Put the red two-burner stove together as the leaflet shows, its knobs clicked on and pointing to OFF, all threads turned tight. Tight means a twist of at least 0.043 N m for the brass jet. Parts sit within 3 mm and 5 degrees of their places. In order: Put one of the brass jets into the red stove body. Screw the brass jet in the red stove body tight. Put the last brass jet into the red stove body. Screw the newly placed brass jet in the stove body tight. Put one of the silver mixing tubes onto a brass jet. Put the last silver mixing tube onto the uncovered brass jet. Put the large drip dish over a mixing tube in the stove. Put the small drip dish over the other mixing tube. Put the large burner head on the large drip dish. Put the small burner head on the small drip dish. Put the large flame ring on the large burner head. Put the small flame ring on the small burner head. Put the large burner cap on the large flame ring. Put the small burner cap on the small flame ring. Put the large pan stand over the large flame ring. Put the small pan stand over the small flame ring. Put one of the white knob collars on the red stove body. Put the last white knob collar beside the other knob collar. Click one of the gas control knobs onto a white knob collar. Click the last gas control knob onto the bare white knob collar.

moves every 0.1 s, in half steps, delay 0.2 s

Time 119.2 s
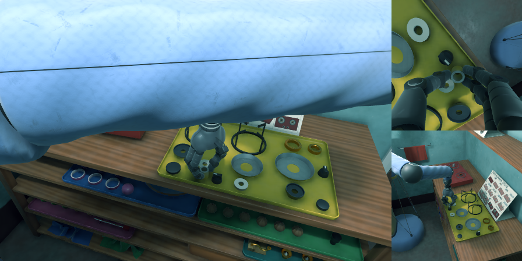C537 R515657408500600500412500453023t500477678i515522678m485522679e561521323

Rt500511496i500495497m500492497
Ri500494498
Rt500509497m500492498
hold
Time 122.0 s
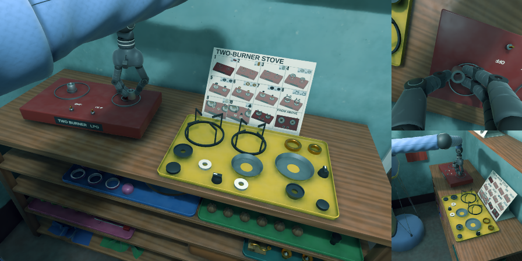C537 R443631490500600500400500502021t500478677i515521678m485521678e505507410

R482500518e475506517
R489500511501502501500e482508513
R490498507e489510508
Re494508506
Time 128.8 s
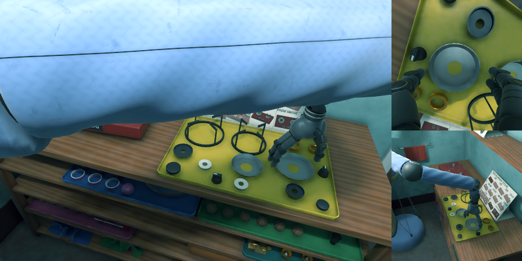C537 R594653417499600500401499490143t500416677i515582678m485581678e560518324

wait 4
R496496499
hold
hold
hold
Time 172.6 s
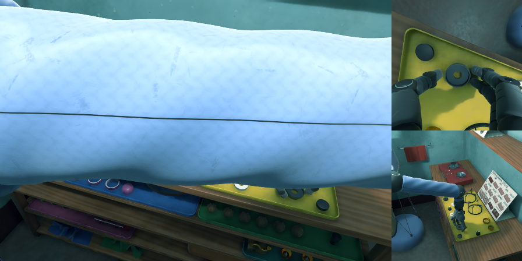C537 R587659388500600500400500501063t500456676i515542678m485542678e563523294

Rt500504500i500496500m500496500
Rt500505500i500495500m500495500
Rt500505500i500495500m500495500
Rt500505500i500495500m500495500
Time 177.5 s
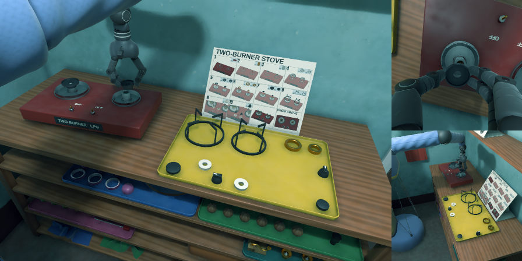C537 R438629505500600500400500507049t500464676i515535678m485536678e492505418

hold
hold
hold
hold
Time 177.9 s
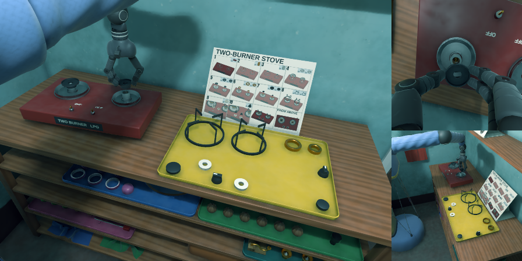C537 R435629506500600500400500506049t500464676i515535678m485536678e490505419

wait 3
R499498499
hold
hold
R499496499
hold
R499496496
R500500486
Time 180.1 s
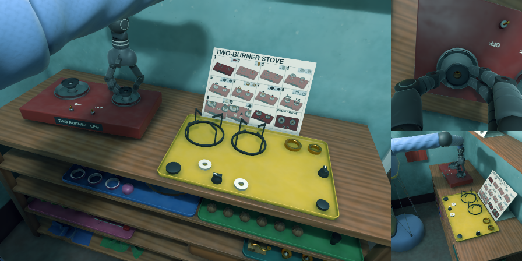C537 R436635499499600500400499507049t500464676i515535678m485536678e496509417

hold
R497498500
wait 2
R497500500t500508499i500492498m500492498
Rt500501502i500501501m500501501
Rt500479507i500521505m500521505
Rt500458504i500539505m500543503
Rt500454499i500547499m500547499
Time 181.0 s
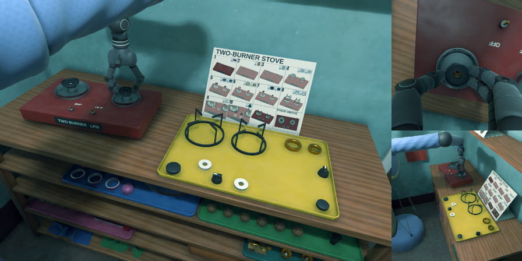C537 R436635499499600500400499507050t500463677i515535678m485536678e496509417

Rt500467494i500531496m500529496
R497496497t500483495i500519495m500516496
Ri500508497
hold
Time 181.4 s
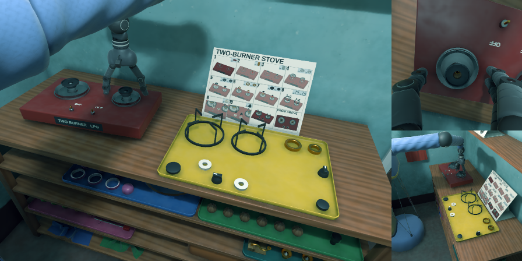C537 R436635500499600500400499507145t500416679i515582681m485583681e496509417

R501494499t500503499i500497499m500497499
R516478493t500511500i500489500m500489500
R533464487t500511500i500489500m500489500e527476479
R551462480t500510499i500489499m500489499e537474472
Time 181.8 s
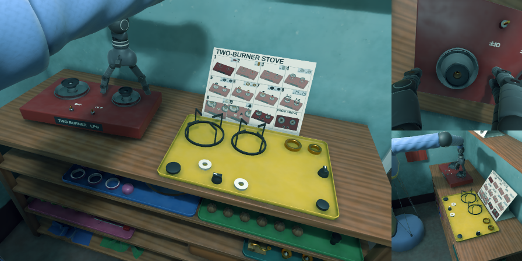C537 R436635499499600500400499507152t500410677i515589678m485588679e496509417

R565468477t500507499i500489499m500490499e545482466
R583478473t500506500i500489500m500489500e551486460
R603488467500498500500t500506500i500488500m500488500
R613494463t500507500i500487500m500488500
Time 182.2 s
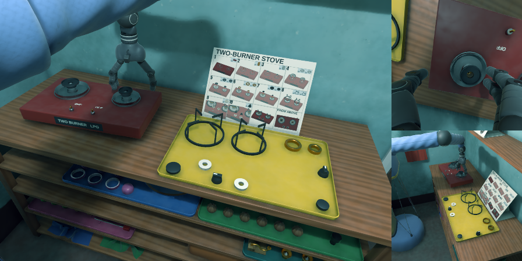C537 R447628496499600500400499507126t500424677i515573678m485573678e504503410

R615498462500498497500t500508500i500488500m500488500
R616500463t500508500i500488500m500488500e554494446
R613500463t500508500i500488499m500488500e551494446
R613500463t500509500i500488494m500488495e549504448
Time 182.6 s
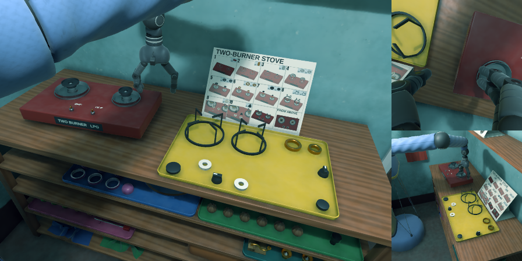C537 R472627488499600501400499505103t500432677i515558678m485558678e519502397

R615502462t500510500i500488488m500488489e547506448
R617504462500498497500t500510500i500494493m500494493e541506450
R617504462t500509499i500496493m500496493e540506449
R613504463t500511491m500498495e534506455
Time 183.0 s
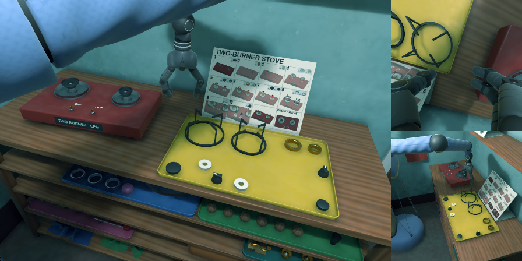C537 R497628480500600500400500505076t500443677i515541672m485542673e531500384

R613504463t500512487e532506453
R615502465500498497500t500506498i500498499m500498498
R616504463t500498502i500500499m500500499
R615504462t500501497
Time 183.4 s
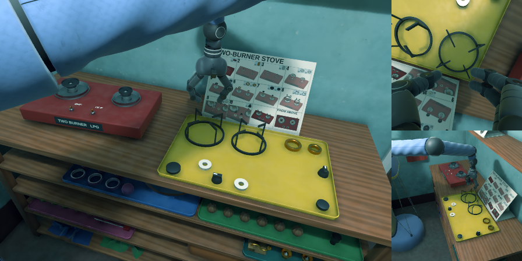C537 R523630472501600500400501504057t500458669i515537665m485537665e539500372

R615506462t500503497i500499500m500499500e520512469
R615504465500498497500t500505497i500497499m500497499e520522469
R615504465t500501496i500501500m500501500e520536472
R616508460e517534475
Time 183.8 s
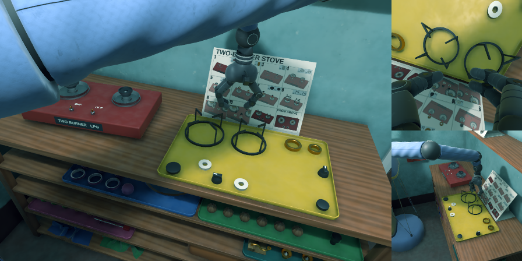C537 R549631464501600500400501503054t500460667i515537664m485537664e545502363

R613508463500500497500e508522489
R610510463e504518496
R600510467501498496500e504532499
R586512473e503542503
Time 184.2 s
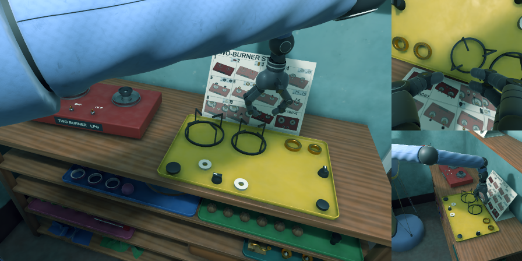C537 R575634456502600500400502502053t500462663i515537664m485537664e549507356

R565518477e500544508
R547534484e496538516
R537554486
R527556490
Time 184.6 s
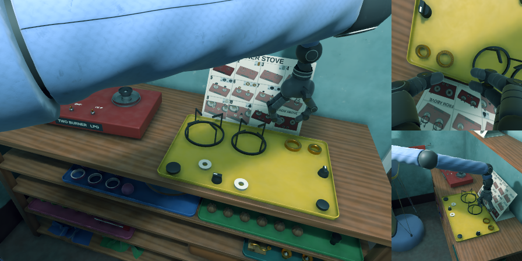C537 R595637450502600500400502501053t500461663i515537664m485537664e550513355

R518548493
R511536494
R508522494
R503510494
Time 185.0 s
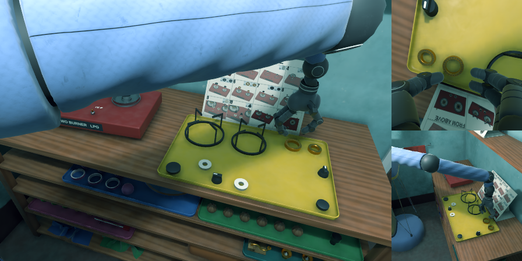C537 R602650448503600500400503501053t500461663i515537664m485537664e549521358

R500506497
R499502499
hold
hold
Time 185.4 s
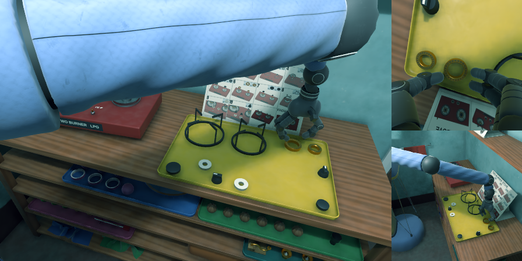C537 R604654447503600500400503501053t500461663i515537664m485537664e549524359

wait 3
R497494497
hold
R497494497
R497494497
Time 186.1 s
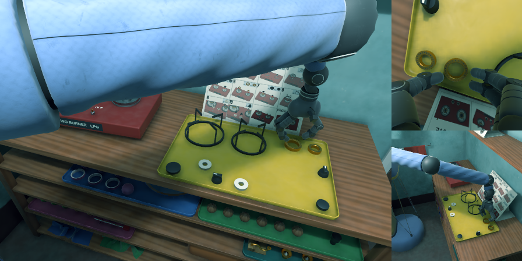C537 R604654447503600500400503501053t500461663i515537664m485537664e549524358

hold
hold
R501514499
R504530499
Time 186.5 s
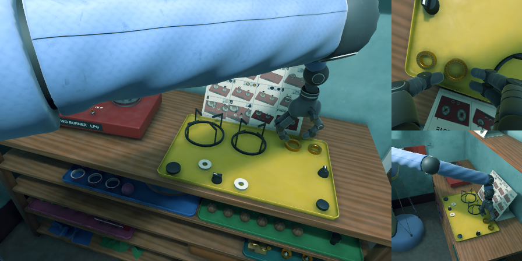C537 R604654447503600500400503501053t500461663i515537664m485537664e549523358

R503534497
R500526497
R497512497
R496500499
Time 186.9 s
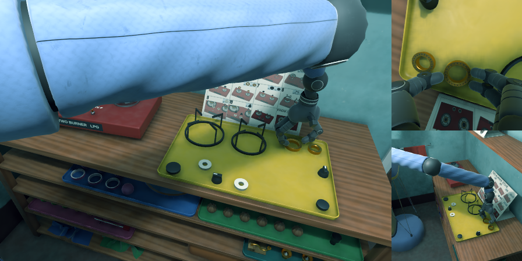C537 R605660447503600500400503501053t500461663i515537664m485538664e548527360

hold
hold
Rt500502497i500496496m500495496
Rt500504496i500495496
Ri500500499m500495497
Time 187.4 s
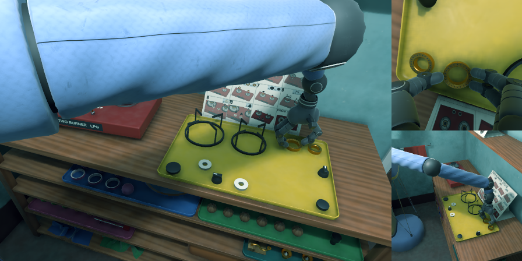C537 R605661447503600500400503501054t500462663i515537664m485538664e548529361

Rt500503501i500499500m500499500
Rt500508500i500494499m500494499
Rt500515497i500489497m500489497
Rt500517495i500487496m500487496
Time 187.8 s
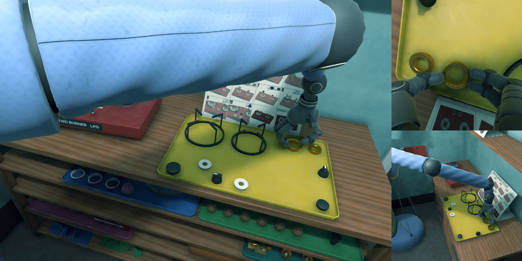C537 R605661447503600500400503501051t500462661i515535662m485535661e548529361

Rt500518493i500486494m500486494
hold
hold
R494478497t500518492m500487495
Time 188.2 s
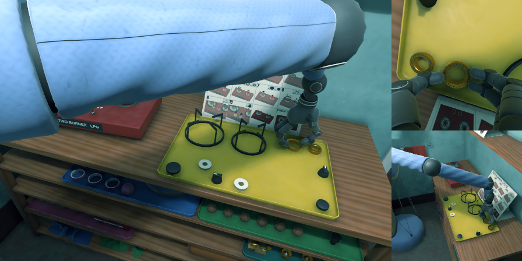C537 R605661447504600500400504501051t500462663i515535662m485535662e548529360

R489456500
R472434506500500500500
R451422510
R431418516e500454497
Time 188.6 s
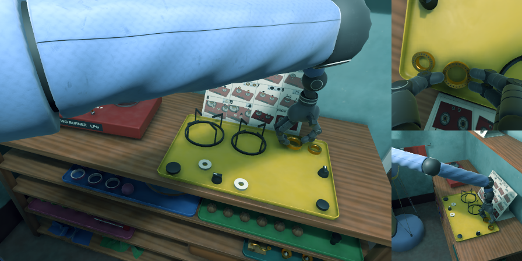C537 R604657447504600500400504501051t500462663i515535661m485535661e549526359

R417422521e496458504
R402434527e494468508
R393452528e492478514
R387458531499502501500
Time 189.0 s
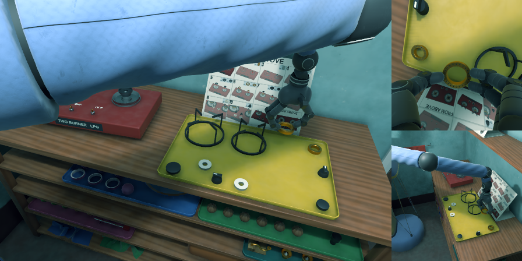C537 R591641451504600501400504501051t500462663i515535661m485535661e551514354

R378470531
R377470533t500518490i500487495
R377474533e480490540
R377476533
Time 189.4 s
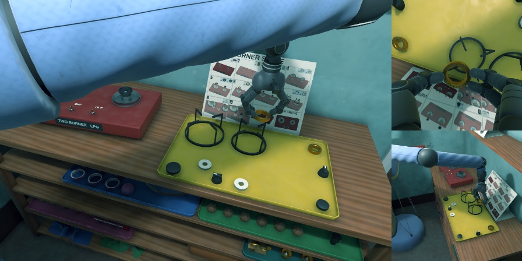C537 R567633458504600500400504502051t500462663i515535661m485535661e550509355

R376478534499502501500
R377482533
R377484533e470500552
R377484533e465496558
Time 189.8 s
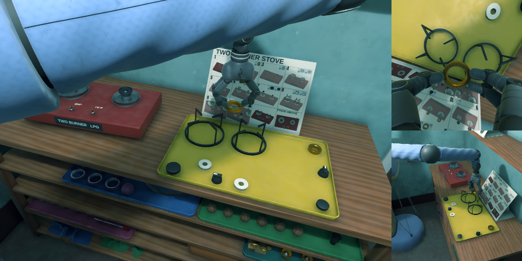C537 R540629465504600500400504502051t500462663i515535661m485535661e546507363

R376484534e458480562
R376486531e451472567
R377486533500502500500e451482564
R377486533e451498564
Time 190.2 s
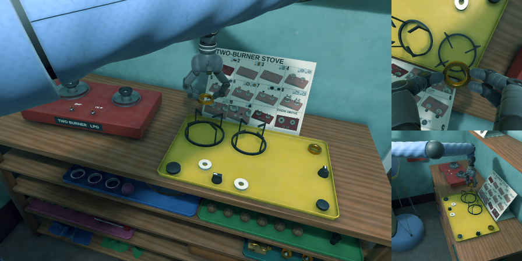C537 R514626473504600500400504503051t500462662i515535661m485535661e538504375

R378488531e449502562
R377490533m500488496e445504564
R376490534e432488568
R376490534e422474569
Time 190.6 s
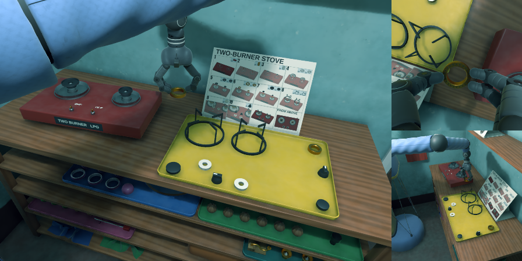C537 R487624481504600500400504504051t500462662i515535661m485535661e527500388

R377490533500502500500e425490567
R377492533e425504564
R380496533e427512559
R378496534e421516559
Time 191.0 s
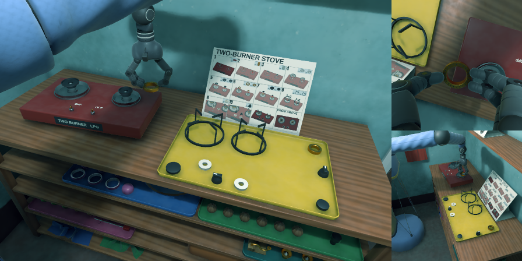C537 R460623488504600500400504504051t500462662i515535661m485535662e511497403

R377496533e412512559
R376498534501502501500e410514557
R376500534
R377502533
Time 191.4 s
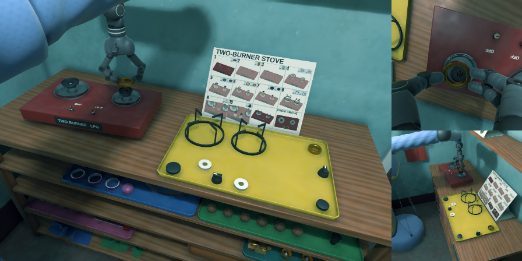C537 R434623496504600499400504505051t500462662i515535661m485535662e493498416

R378506531
R377508533e388522547
R383510533501502499500e381504540
R393510528e383496533
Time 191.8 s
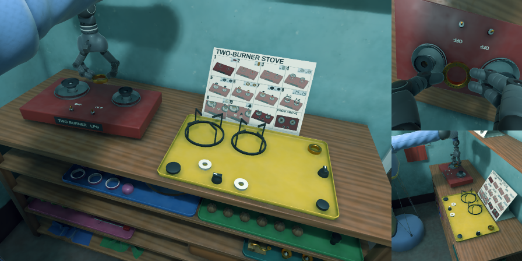C537 R408624504503600499400503506051t500462662i515535661m485535662e473502427

R408510524e404504523
R428508518
R443508514
R459506510t500519490i500487496m500488497
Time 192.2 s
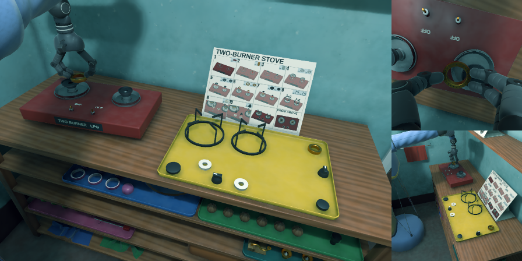C537 R384627510504600499400504507051t500462662i515535661m485535662e449502434

R472504506
R483500503
R489498500
hold
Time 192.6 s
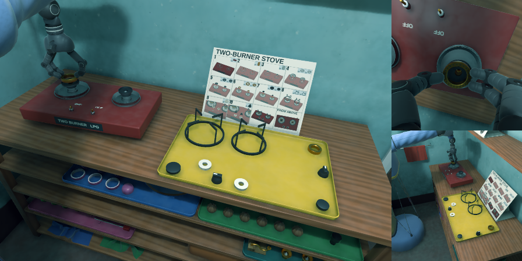C537 R375629513504600500400504507051t500463662i515536662m485536662e440505436

hold
hold
hold
hold
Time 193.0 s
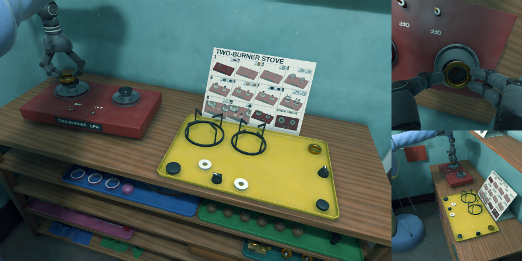C537 R374629513504600500400504507051t500463661i515537663m485537663e439505436

hold
hold
R500498500
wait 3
R506508500503500503500
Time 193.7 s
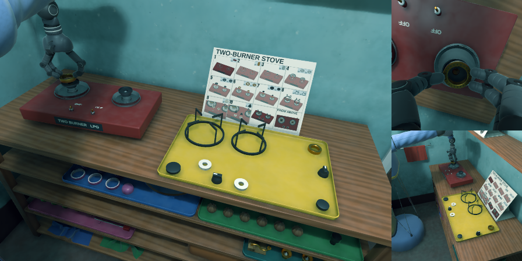C537 R374629514504600500400504507051t500463661i515537663m485537663e439506436

R510518501503500506500
R510520501
R504514501t500517492i500485494m500486495
R499506499
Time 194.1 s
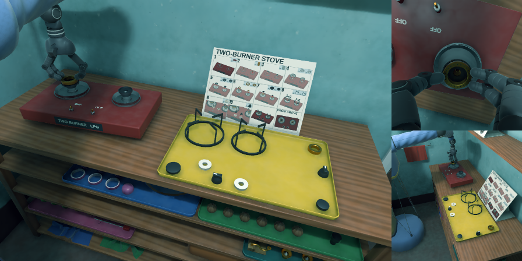C537 R375633514501600501400501507051t500463661i515537663m485537663e441507436

hold
hold
hold
hold
R497500497
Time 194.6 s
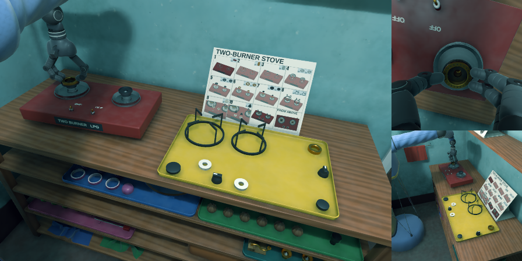C537 R375634514501600501400501507051t500463661i515536662m485536663e442509436

R494500497
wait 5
Rt500509497i500492498m500493498
Rt500501500i500499500m500499500
R497498497t500499502i500502503m500502503
Rt500498504i500503504m500503504
R499490499m500502503
R500482497
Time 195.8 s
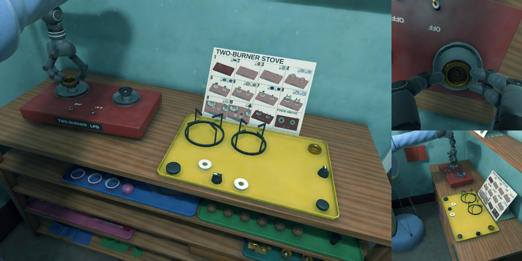C537 R375634514501600501400501507051t500463662i515536663m485537663e442509436

R511474494
R527470490500498500500
R557470480500496500500t500499499e557472486
R586476473500494500500t500499500e581470479
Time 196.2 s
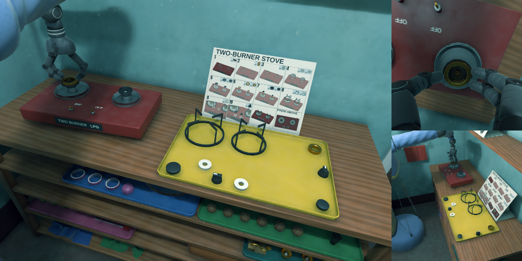C537 R376631514501600501400501507056t500461666i515539666m485539666e443507436

R609478467499492501500e599474472
R620480462499492501500e609478464
R623484462499492501500e603480462
R623488462499490499500e599484457
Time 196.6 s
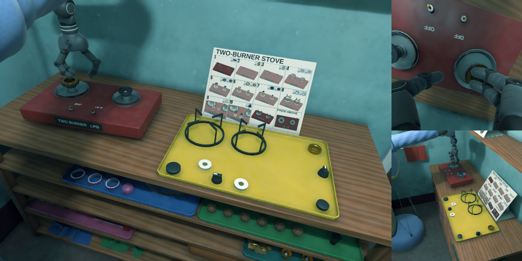C537 R393626509501600502400501502057t500460665i515539666m485539666e460500431

R622488463499490499500e593484455
R620492462497492500500e590488452
R620494462497492500500e588490449
R622496463499492499500e581488448
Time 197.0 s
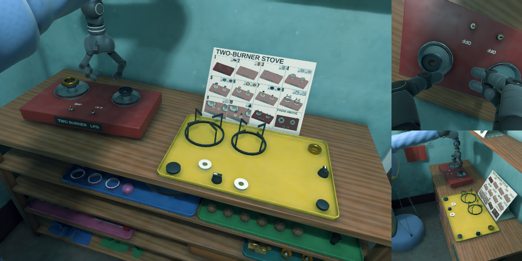C537 R420623501501600502400501495057t500460665i515539666m485539666e483495421

R620496465500492500500e575490448
R622498463499490499500e576496443
R622500463499490499500e569498445
R620502462499492499500e565496443
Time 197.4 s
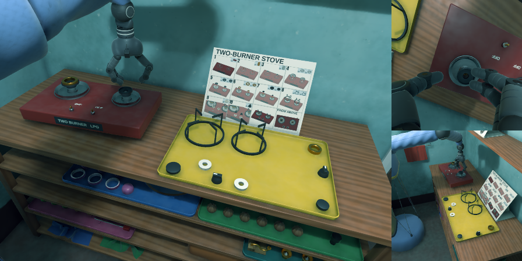C537 R447623493500600502401501489057t500460665i515539666m485539666e502491409

R619502463500492500500e561500445
R622504463500492500500e559502443
R620504465500492500500e559516443
R620504465499492499500e562534441
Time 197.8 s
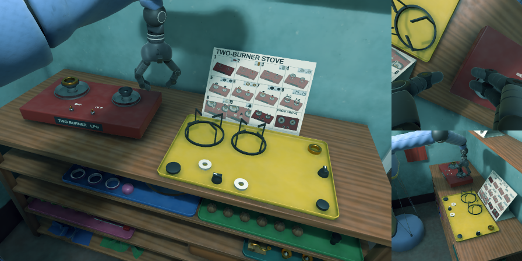C537 R475623485500600501402501482057t500460665i515539666m485539666e518490395

R622506463499492499500
R619506463500490500500
R617506465501490499500e548534446
R617508465500492497500e545538446
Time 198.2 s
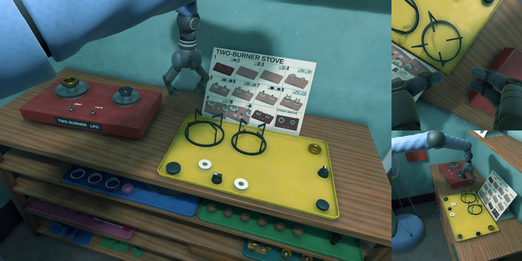C537 R502625477500600501403500476057t500460665i515539666m485539666e531493381

R619512463499492499500e534526455
R620512465500492500500
R619512466501492499500e531536458
R619514466500492497500e525538466
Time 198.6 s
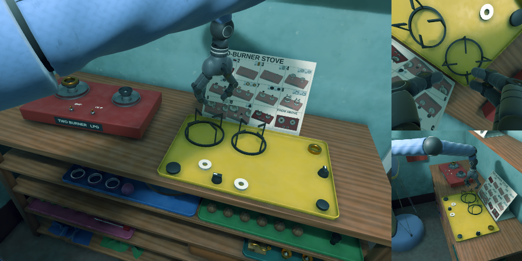C537 R528628469500600500405500469057t500460665i515539666m485539666e541499369

R622518463500492497500e518528473
R620518465501492499500e514526480
R619520466501490499500e514544483
R617524465500490497500
